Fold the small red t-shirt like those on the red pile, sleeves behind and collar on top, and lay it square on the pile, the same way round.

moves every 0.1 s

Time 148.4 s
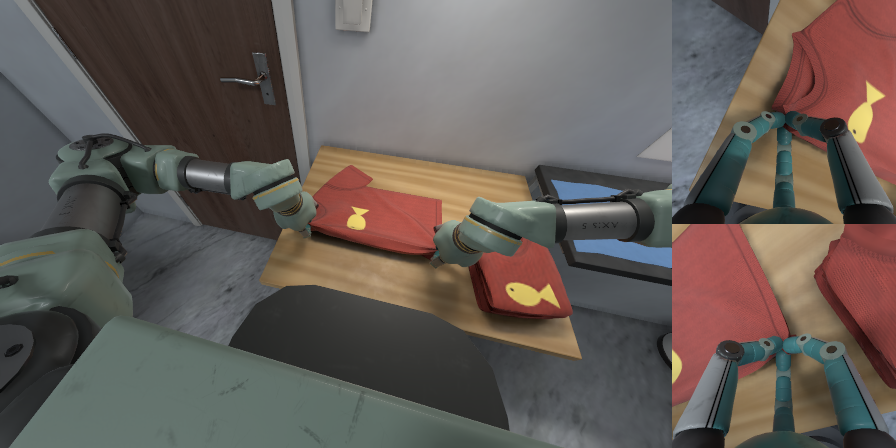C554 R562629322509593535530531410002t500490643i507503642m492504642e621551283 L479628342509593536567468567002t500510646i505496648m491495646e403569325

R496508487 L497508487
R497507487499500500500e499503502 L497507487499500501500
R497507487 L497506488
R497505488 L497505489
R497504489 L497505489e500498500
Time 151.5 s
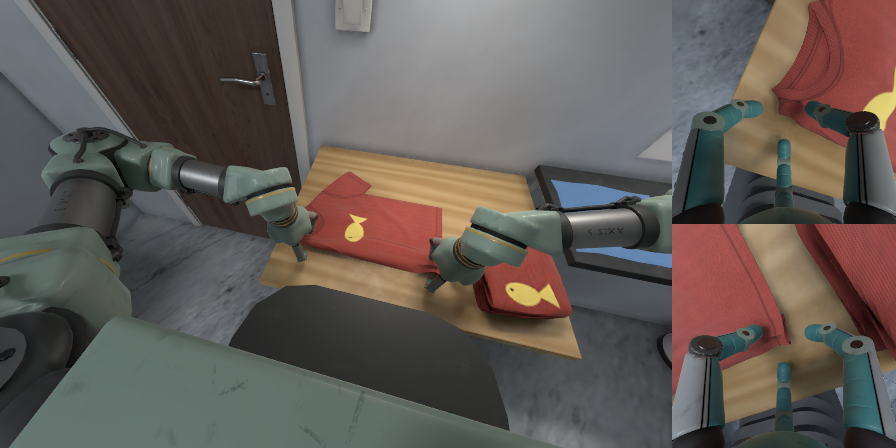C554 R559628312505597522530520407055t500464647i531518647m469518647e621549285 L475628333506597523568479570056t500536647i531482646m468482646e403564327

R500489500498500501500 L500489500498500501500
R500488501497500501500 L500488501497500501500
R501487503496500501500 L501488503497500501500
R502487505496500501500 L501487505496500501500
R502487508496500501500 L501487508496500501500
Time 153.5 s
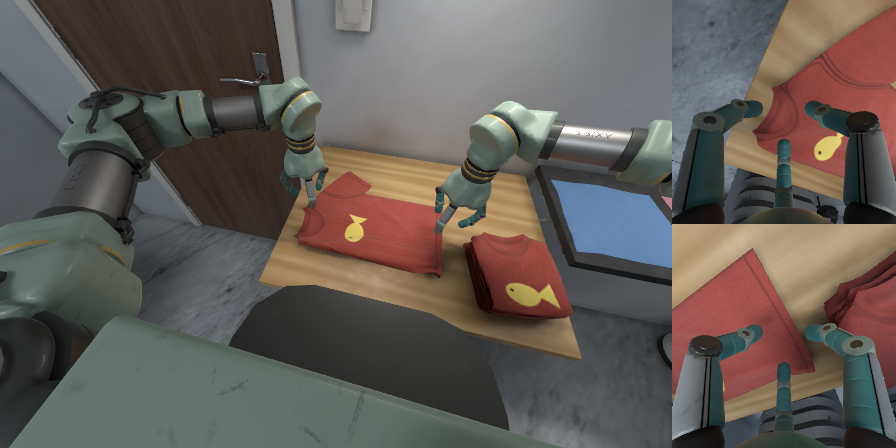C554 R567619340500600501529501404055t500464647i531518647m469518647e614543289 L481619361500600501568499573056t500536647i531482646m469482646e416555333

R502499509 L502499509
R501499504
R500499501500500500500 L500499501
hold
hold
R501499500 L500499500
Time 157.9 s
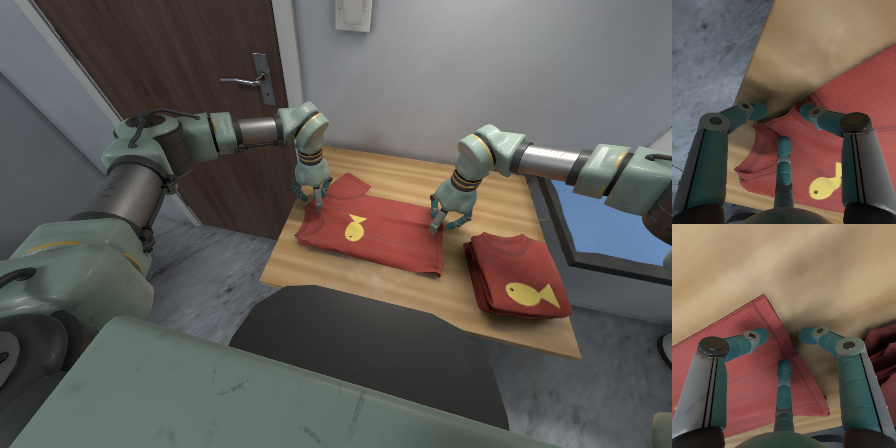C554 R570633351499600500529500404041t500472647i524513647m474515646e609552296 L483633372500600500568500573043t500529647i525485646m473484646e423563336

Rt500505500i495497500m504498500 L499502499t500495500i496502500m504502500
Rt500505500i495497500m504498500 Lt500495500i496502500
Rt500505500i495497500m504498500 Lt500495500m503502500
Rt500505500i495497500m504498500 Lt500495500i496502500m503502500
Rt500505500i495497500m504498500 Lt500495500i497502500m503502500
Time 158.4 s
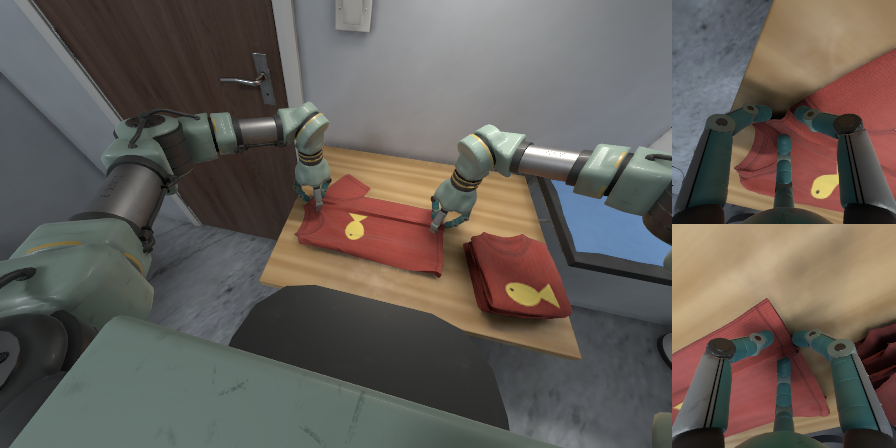C554 R570633351499600500529501404028t500478647i517510647m478512646e609552296 L483633372500600500569500573033t500522647i521488646m477487646e423563336

Rt500505500i495497500m504498500 Lt500495500i497502500
Rt500505500i495497500m504498500 Lt500495500i496502500m503502500
Rt500506500i495497500m504498500 Lt500495500i496502500m503502500
Rt500506500i495497500m504498500 Lt500495500i496502500m503502500
Rt500506500i495497500m505498500 Lt500495500i496502500m504501500
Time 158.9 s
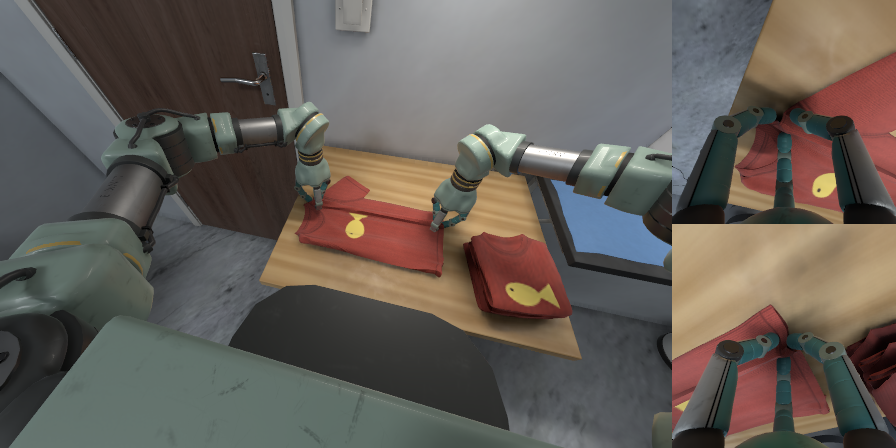C554 R570633351499600501529501404015t500485647i510506647m482510647e609552296 L483633372500600500569499573022t500516647i516490646m479489646e423563336

Rt500506500i494497500m505498500 Lt500495500i496503500m504501500
R501502498t500506499i494497499m505498499 Lt500495500i496503500m504501500
Rt500507499i494497499m506498499 Lt500495500i496503500m504502500
R501502498t500502499i493496499m506498500 L498502499t500499500i496502500m504502500
R501501498m505498500 Li496502500m504502500
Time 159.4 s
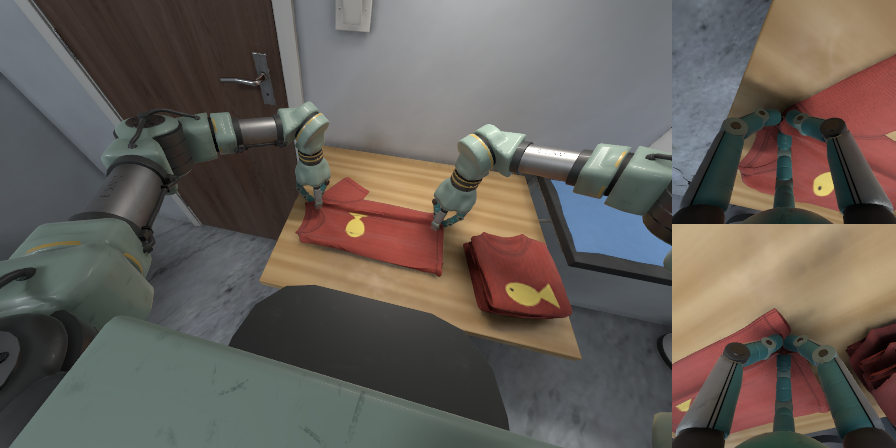C554 R570633351499600501529501404006t500489648i506504649m487507647e609552296 L483633372501600500569499573013t500512647i511494647m483491647e423563336

Ri497497498m505498500 Li496502500m505502500
Rt500501499m506497499 Li496503500
Rm507497499 Li495503500m505502500
Rt500507497i489494494m509496496 Li495503500m505502500
Rt500518490i475486482m521489485 Li494503500m505502500
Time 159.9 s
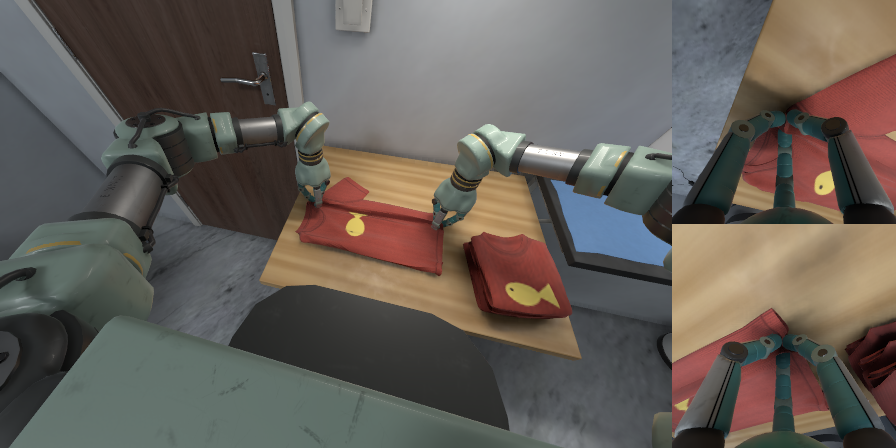C554 R570633351499600500529500404004t500488647i506503648m489505648e609552296 L483633372500600500569500573007t500513647i506497648m486493647e423563336

Rt500527482i464480468m532483472 Li494503499m501499499
Rt500530479i462479462m535481468 L499502500t500493497i490505494m509504496
Ri462479463 Lt500481490i477512482m523512485
R501502499 Lt500472482i467518468m534518473
L498501499t500470480i465520464m535519470
R501501499
L499502498m534517471
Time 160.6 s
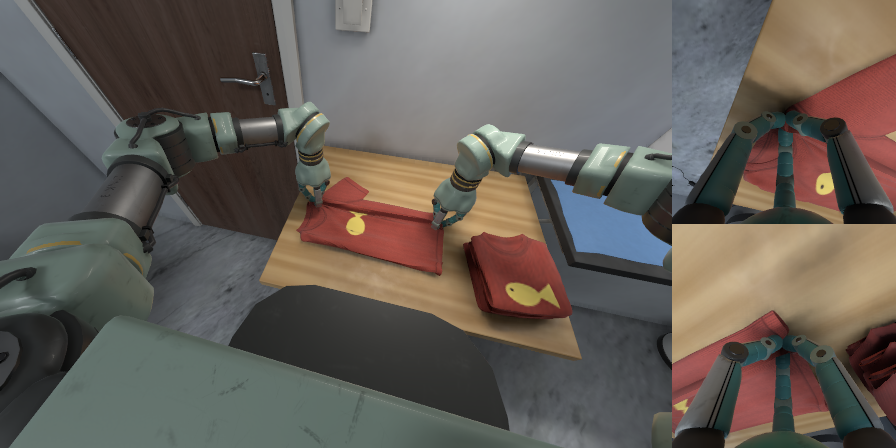C554 R570635349499600500529500404002t500490646i505503648m489504647e609554294 L484635370500600500569500573003t500510646i505497647m488496646e423564334

R500501499
hold
L500502499
R500502499
L500502498
R499501499 L500502498
L501502498
hold
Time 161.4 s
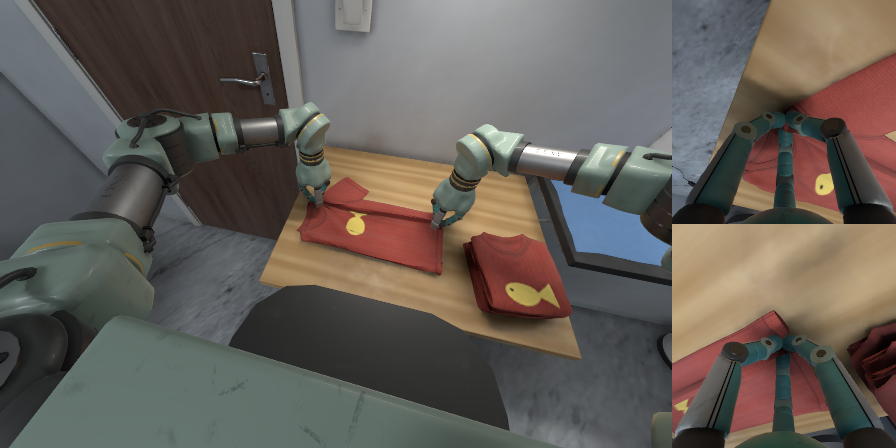C554 R569633351500600500529500404002t500490646i505503648m489505647e608552296 L484633372500600500568500573003t500510646i505497647m488496646e423563336

R500502499
R499502499
L501502498
R499501499
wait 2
R500502499
hold
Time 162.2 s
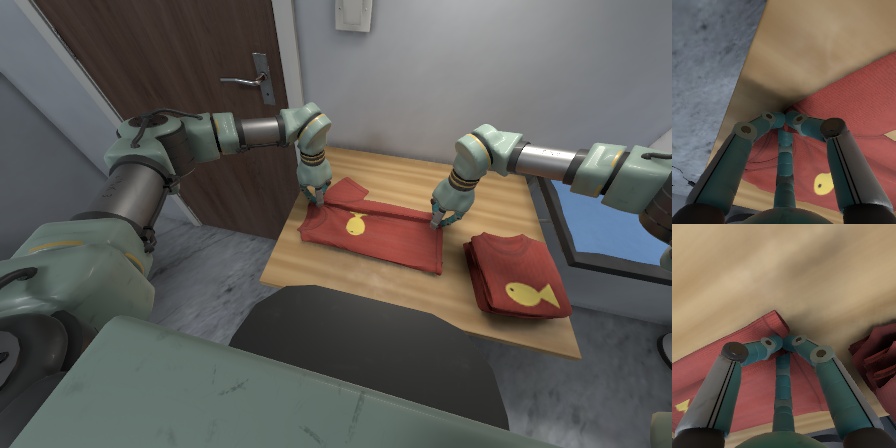C554 R569633351500600500529500404002t500490646i505503648m489505647e608552296 L484633371500600500569500573003t500510646i505497647m488496646e424563336

L500501499
L500502499
hold
R500501499
Lt500472481
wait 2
R500500499 L500501499
R500499499 L500500498
R500497498 L499497498
R500494498 L499494498
R500490497 L499490497
R499486496i463479463 L499487496
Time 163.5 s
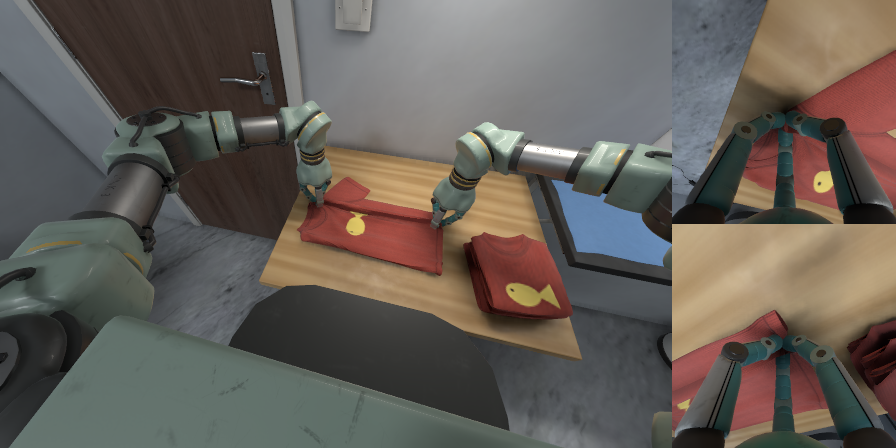C554 R569633349500600500529500404002t500490646i505503648m489504647e609553294 L485634369500600500569500573003t500510646i505497647m488496646e424563334

R499484495 L499484496
R499482495 L499482496
R499482495 L499481496
R498481495 L499481494
R498479495 L498480494
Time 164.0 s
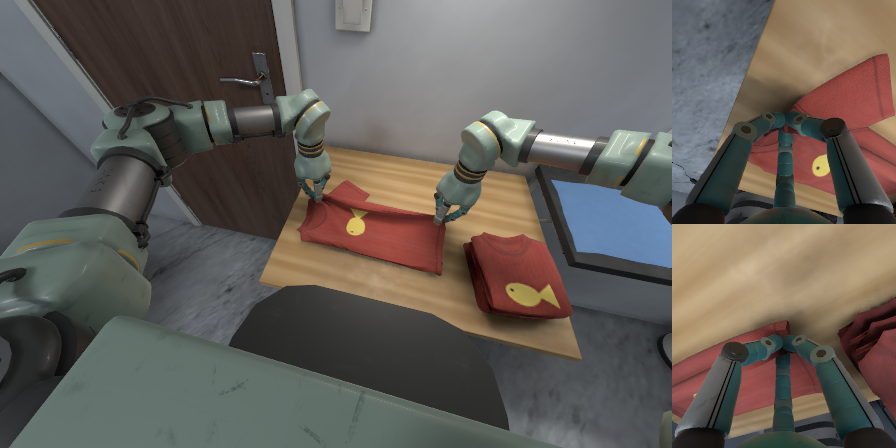C554 R569626348500600500529500404002t500490646i505503648m489504647e610548293 L484627368500600500569500573003t500510646i505497647m488496646e422559334

R498478493 L498478493
R498478492 L498478492
R498478491 L498477492
R498478491499500500500 L498478491499500500500
R498478491 L498478490
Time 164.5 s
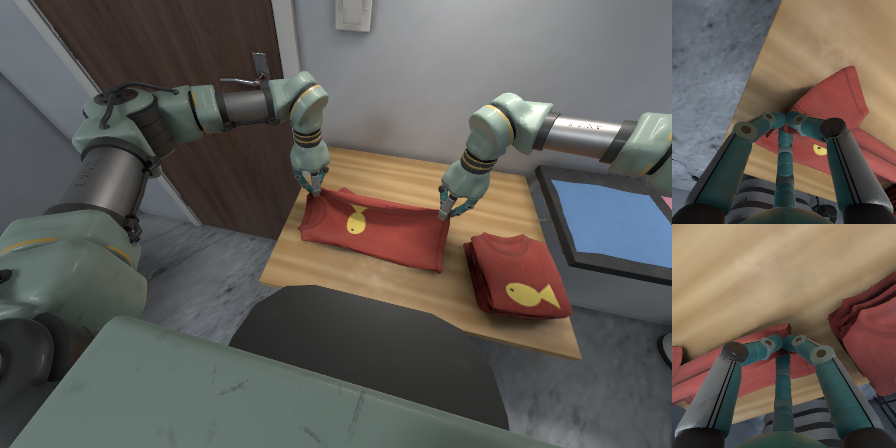C554 R568617345500600500529500404002t500490646i505503648m489504647e612543291 L483618365500600500568500573003t500510646i505497647m488496646e420554334

R497479489498500500500 L498479489498500501500
R497479489498500500500 L497479489498500501500
R497480487497500501500 L497479488497500501500
R497480487496500501500 L497480487496500501500
R497481487495500501500 L497481487496500501500
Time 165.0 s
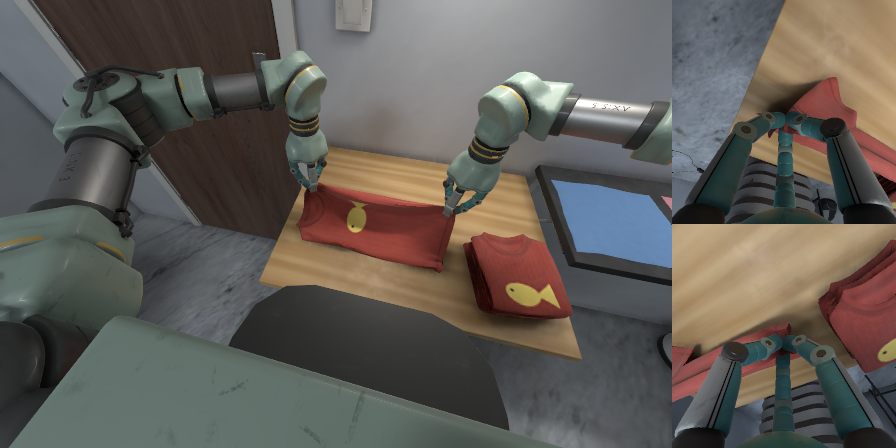C554 R567609340499600497529497404002t500490646i505503648m489505647e613537289 L482609360499600496569503573003t500510646i505497647m488496646e418548333

R497482486495500501500 L496483486495500501500
R496484486495500501500 L496484486495500502500
R496485485494500502500 L496485485494500502500
R496486485494500502500 L497485485494500502500
R497487484494501502500 L497486485494500501500
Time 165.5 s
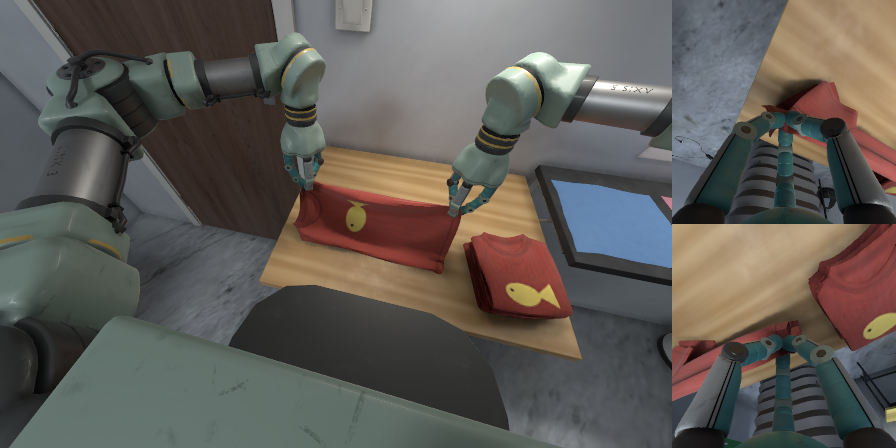C554 R565602334497599488529490405002t500490646i505503648m489505647e613533288 L481602354497599489568511572003t500510646i505497647m489496646e418544333

R496488484494501501500 L497488484493499501500
R496489484493500501500 L496490484493500502500
R496490485493500502500 L496490484493500502500
R496492485493500502500 L496491485494500502500
R496493485494500502500 L497492485494500502500
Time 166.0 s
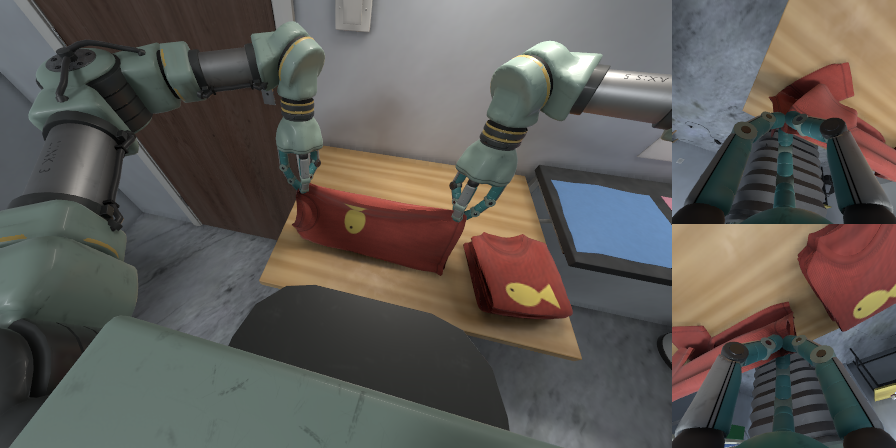C554 R564598328495598479529481406002t500490646i505503648m489505647e613531288 L479598348494598479568519571002t500510646i505497647m489496646e417542333

R496494485494500501500 L497494486494500502500
R497494486495500501500 L497495486494500501500
R497495487495500501500 L497496487495500501500
R497496488495500501500 L497496488495500501500
R497497490495500501500 L497496489496500501500
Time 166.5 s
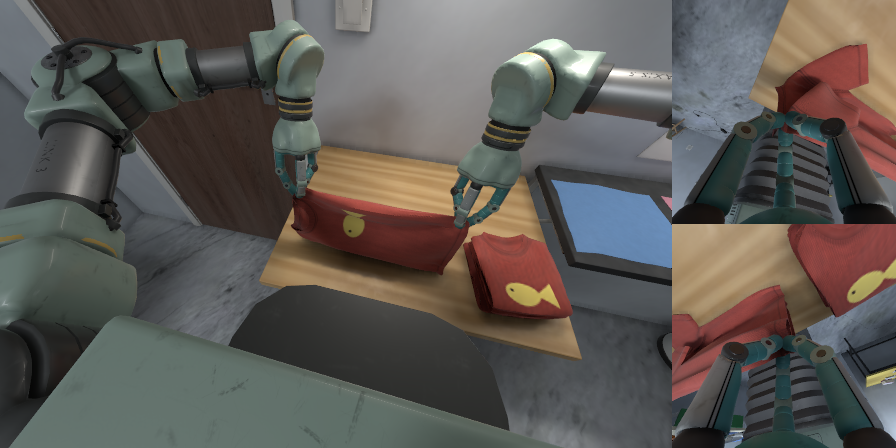C554 R562596322493595471529474408002t500490646i505503648m489505647e613530287 L478596342492595471567526569002t500510646i505497647m489496646e417541332

R498498491496500501500 L498497491496500501500
R498498493497500501500 L498498493497500501500
R499498494498500501500 L498498494
R499498495
L499498497499500500500
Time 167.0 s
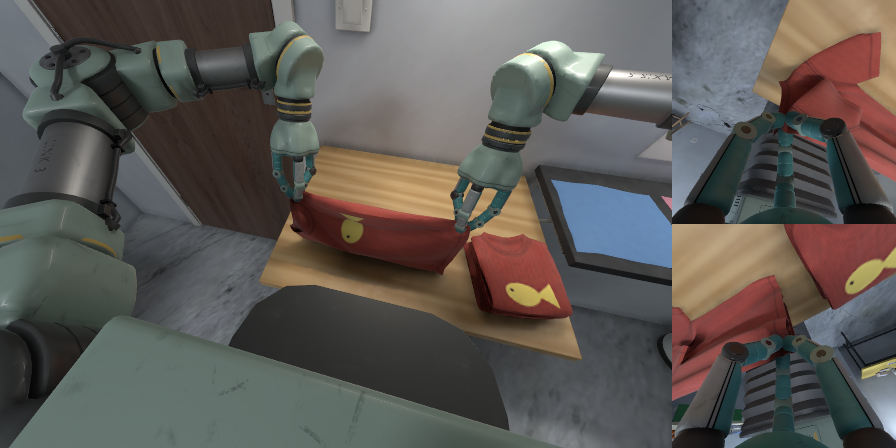C554 R561596319492594467530470409002t500490646i505503648m489505647e613531287 L477596339491594467567530568002t500510646i505497647m489496646e416541332

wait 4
R500499499
hold
hold
R500499498 L500499497
R499499496499500500500 L499499496
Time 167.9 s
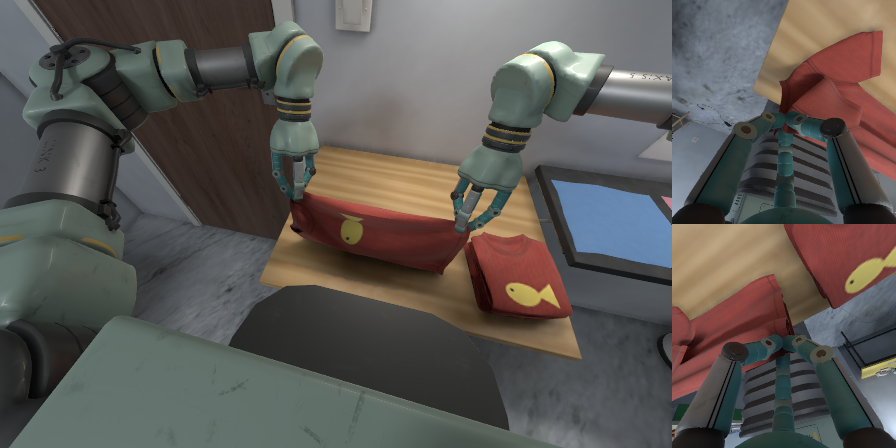C554 R561596319492594467530470409002t500490646i505503648m489505647e614531287 L477596339491594466567530568002t500510646i505497647m489496646e417541332

R499499493 L499499494499499500500
R498499490498500501500 L498499492498499501500
R498499489498500501500 L497499489
R498500488498500501500 L497500488498500501500
R498500487497500501500 L497500487498500500500
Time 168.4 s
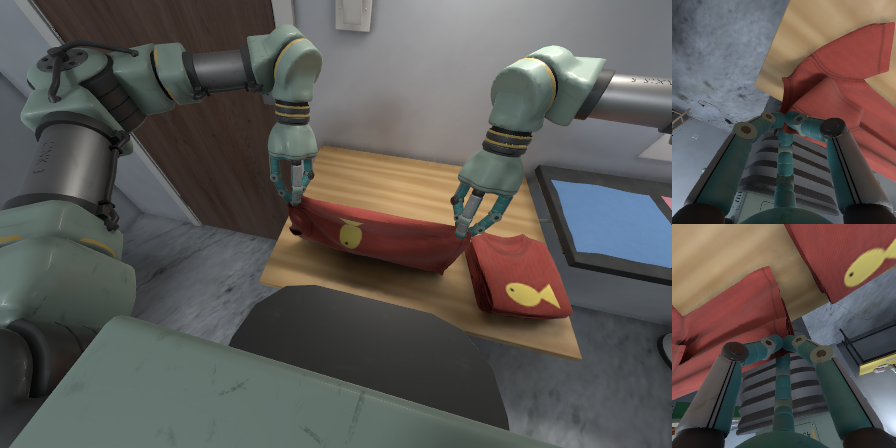C554 R561596315491593464530468410002t500490646i505503648m489505647e615531286 L476596336491593464566532567002t500510646i505497647m489496646e415542332

R497501486 L497501488497500500500
R497502487497500501500 L497502488497500501500
R497502488497500501500 L498502489497500501500
R498503490 L498502490497500501500
R498502491498500500500 L498502492
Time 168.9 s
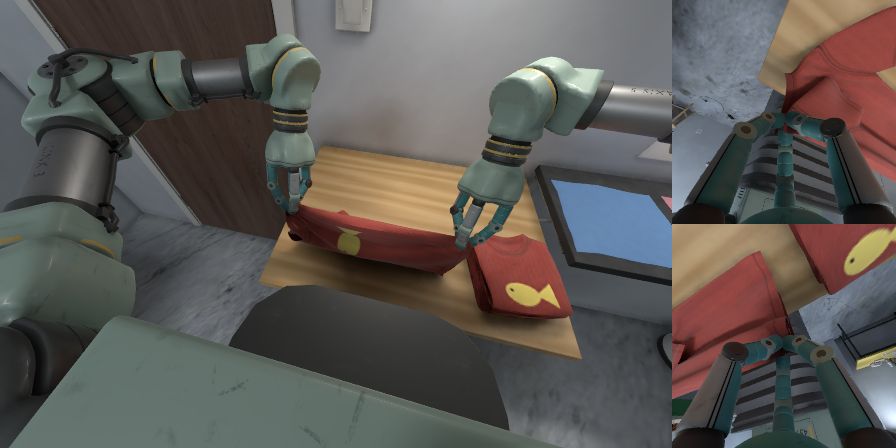C554 R560597310490591460531465412002t500490646i505503648m489505647e616533286 L475597331490591460566536566002t500510646i504497647m489496646e414544332

R498502493498500500500 L498502493
R499501495 L499501495499500500500
R499501497 L500501498
R500502500 L500502501
R501504502 L501504503
